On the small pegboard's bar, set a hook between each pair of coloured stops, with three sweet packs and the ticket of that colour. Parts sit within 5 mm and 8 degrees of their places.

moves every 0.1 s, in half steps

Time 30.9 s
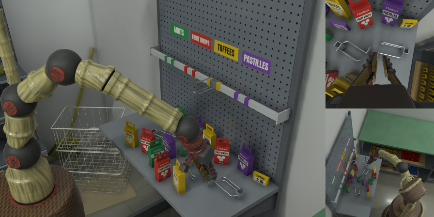C530 R535712493533590528573494432017e421601492

R480508500514532498500
R484506501511528498500
R487504500510522497500
R490500503507514498500
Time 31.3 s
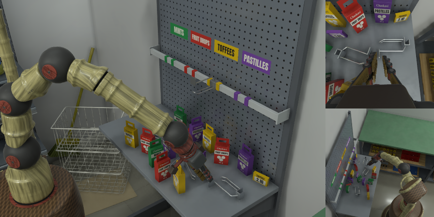C530 R532714493540587528558500418017e416599492

R494498501
hold
hold
hold
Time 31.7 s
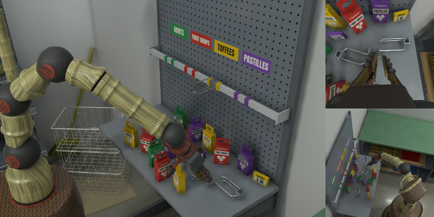C530 R532714493541587528556501417017e416599493

R503508502
R510520507
R514532511
R516534512
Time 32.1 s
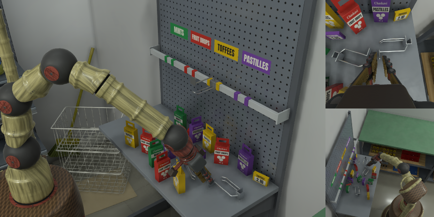C530 R534718494541587528556501417017e419601493

R513530510502500501500
R510522507
R505510504
hold
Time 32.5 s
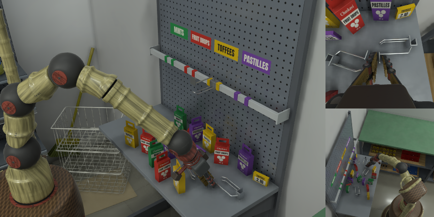C530 R536724496540587529556502417016e423604492

hold
R497496500498500499484
hold
hold
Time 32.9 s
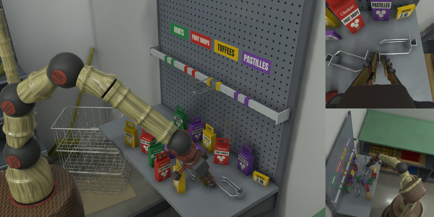C530 R536723496541587528556501417016e422604493

hold
hold
hold
hold
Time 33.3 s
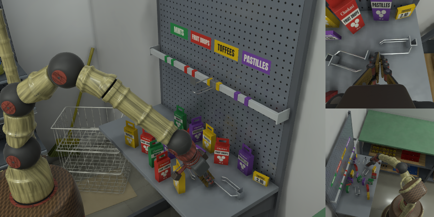C530 R536723496541587528556501417002e422604493

hold
hold
hold
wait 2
R497482498
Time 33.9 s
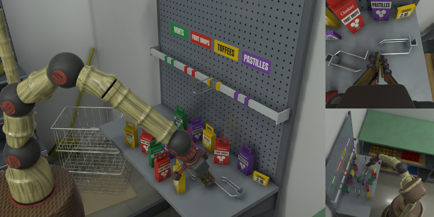C530 R536723496541587528556501417001e422604493

R495470496
R494460495498498499500
R492458497494496501500
R494442501487492500500
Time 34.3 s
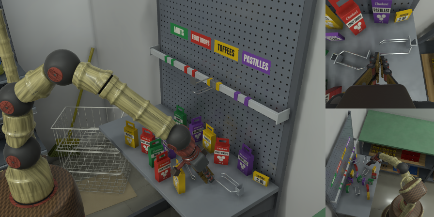C530 R535717496540587527557499418001e419601493

R495426504479488501500
R495412504472484501500
R493402502468480503500
R495396504466480505500
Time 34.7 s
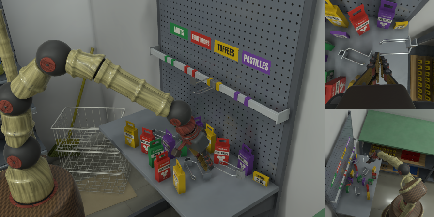C530 R534701496537592515566486426001e413594497

R495394504468480506500
R495398504467478507500
R495398504467478507500
R494402505467478507500
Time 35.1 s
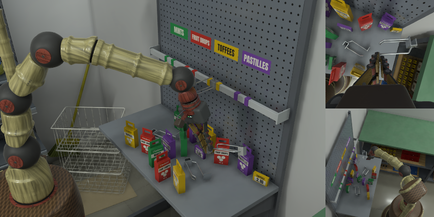C530 R533680497532595499577474442001e409590502

R494404505468478509500
R496408505468478509500
R496410505468478509500
R498416506468478509500
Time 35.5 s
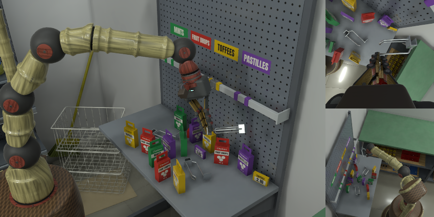C530 R533662498528594482586467461001e409588506

R500420507468478509500
R501426508468478509500
R501432508468478506500
R503440510468478506500
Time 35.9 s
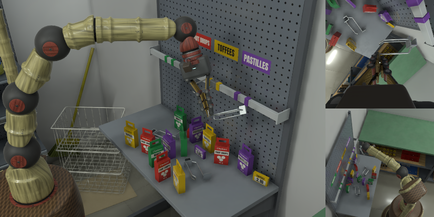C530 R533647500527590465593466483001e411588510

R504444511468478506500
R509454512468478506500
R509458512468478506500
R509464512468476506500
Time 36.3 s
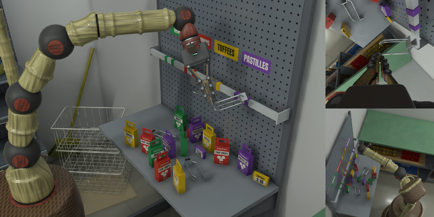C530 R535637503529582450595469506001e412589514

R509466512469476504500
R509470512469478504500
R509474512468478506500
R510478510470476507500
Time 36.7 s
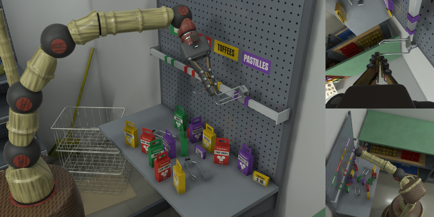C530 R538631506535570438593477527001e412589518

R510478510470476507500
R508480509470478507500
R507482510471478508500
R508488509474480508500
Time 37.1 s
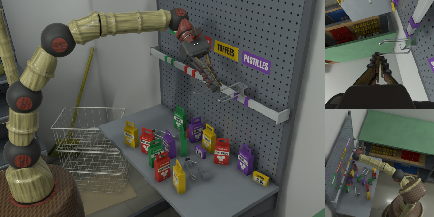C530 R540628508542558431588490546001e411589520

R505490506478482506500
R503492502482488504500
R502492501488492503500
hold
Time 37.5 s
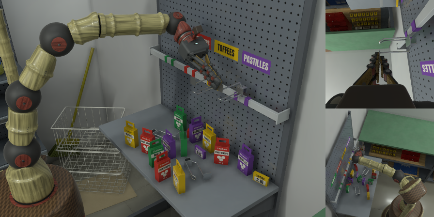C530 R541627510547551428584501555001e410589521

hold
hold
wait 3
R496496495
hold
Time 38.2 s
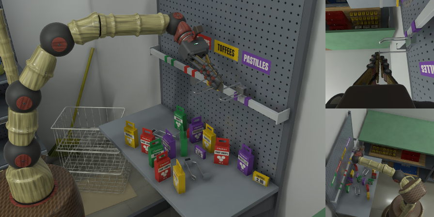C530 R542627510547550428583501555001e410589521

hold
hold
hold
R499506502
R502512504
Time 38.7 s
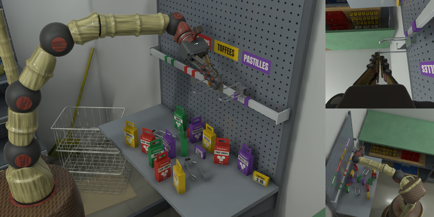C530 R542627510547550428583501555001e410589521

R505512506498502499500
R507506508
R505504504
R498504499
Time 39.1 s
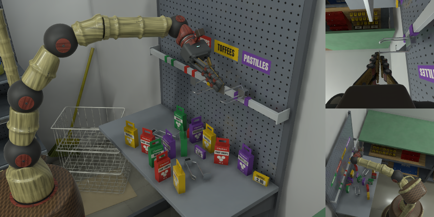C530 R543630511547549427584502554001e413591523

R497510498
R497516498
R497516498
R495516496
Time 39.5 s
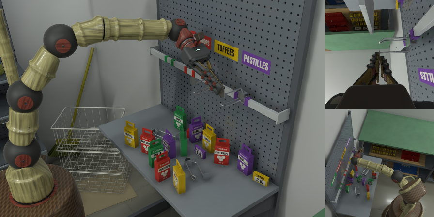C530 R543633511547550427584501555001e413591523

R495512496
R497508498
R497502498502500501500
hold
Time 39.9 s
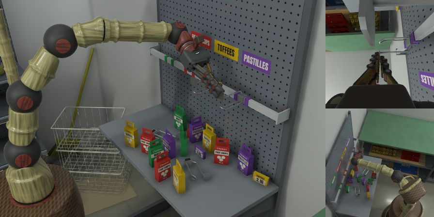C530 R543636511547550427584501555001e413591523

hold
R497496498500500500510
R497496498500500500507
hold
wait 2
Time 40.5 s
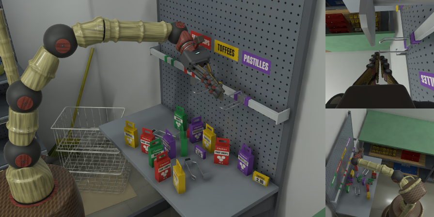C530 R543636511547550427584501555006e413591523

hold
R497496500
R491490508
R483482520
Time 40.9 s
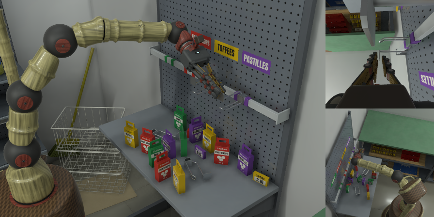C530 R542635512547550427584501555013e412591523

R477476527
R470478530502500501540
R455482529504500501540
R438486528508500503540
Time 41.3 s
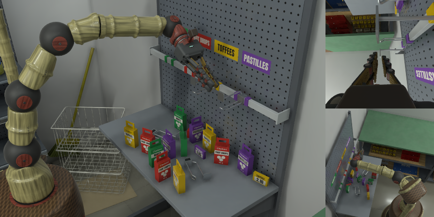C530 R536632518547551428584501555013e408589524

R416488532511498506540
R401494535514498508540
R394504540517498510540
R401516545519496515535
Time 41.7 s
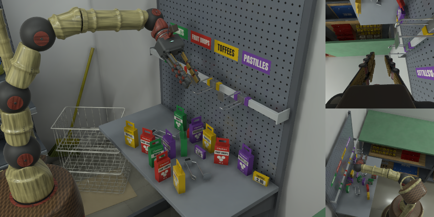C530 R518631526546559434583500556035e394584520

R415538553521494519500
R430558560525492524500
R450576563528490526500
R466586565529490527500
